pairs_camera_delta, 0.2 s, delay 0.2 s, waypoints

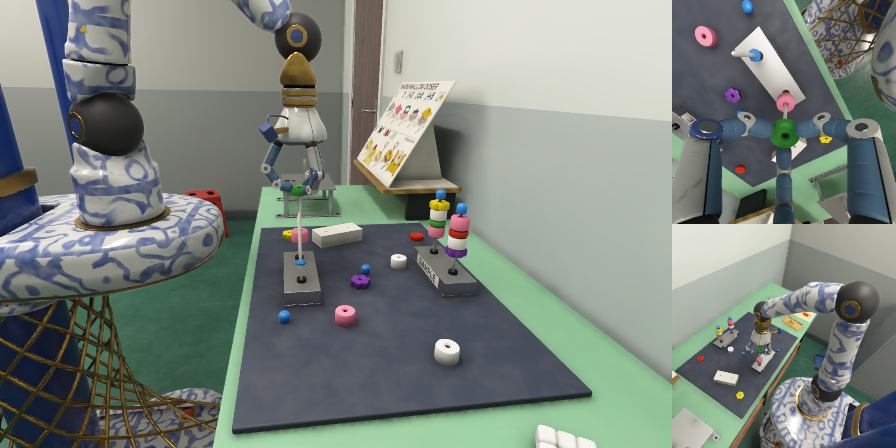R -64 -59 673, -2 94 35, -54 -30 78, 27, tips 0 -21 132, 19 11 132, -18 10 132. Base. Camera 353, 2 -94 -35

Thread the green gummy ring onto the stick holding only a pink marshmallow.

position x=-1 y=+17 z=+7 rotation rx=-0.1 ry=+0.0 rz=-0.1 grip=-15 thumb thumb_x=+0 thumb_y=+3 thumb_z=-2 index index_x=-4 index_y=-2 index_z=-2 middle middle_x=+3 middle_y=+0 middle_z=-1 | base forward=+0 left=+0 turn_left=+0.0
